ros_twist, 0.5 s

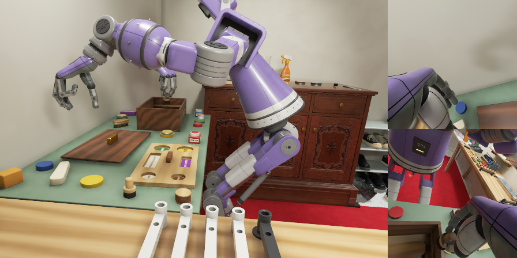R 328 79 923, 3 -7 -100, -85 52 -7, 10, tips 15 34 124, 23 59 125, 6 59 126, -10 43 55. L 516 453 932, 0 0 -100, -93 -36 0, 53, tips 15 5 124, 21 -62 126, 4 -63 125, -10 -41 66. Base. Camera 123 1139 1072, 8 -96 -27, -100 -9 4

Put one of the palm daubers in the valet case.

right_twist: {linear: {x: 0.071, y: -0.233, z: 0.000}, angular: {x: -0.07, y: 0.06, z: 0.49}}
right_gripper: {position: 0.000}
right_thumb: {thumb_x: 0.000, thumb_y: 0.000, thumb_z: 0.000}
right_index: {index_x: 0.000, index_y: 0.000, index_z: 0.000}
right_middle: {middle_x: 0.000, middle_y: 0.000, middle_z: 0.000}
right_ring: {ring_x: 0.000, ring_y: 0.000, ring_z: 0.000}
left_twist: {linear: {x: 0.000, y: 0.000, z: 0.000}, angular: {x: 0.00, y: 0.00, z: 0.00}}
left_gripper: {position: 0.053}
left_thumb: {thumb_x: 0.000, thumb_y: 0.000, thumb_z: 0.000}
left_index: {index_x: 0.000, index_y: 0.000, index_z: 0.000}
left_middle: {middle_x: 0.000, middle_y: 0.000, middle_z: 0.000}
left_ring: {ring_x: 0.000, ring_y: 0.000, ring_z: 0.000}
cmd_vel: {linear: {x: 0.000, y: 0.000}, angular: {z: 0.000}}
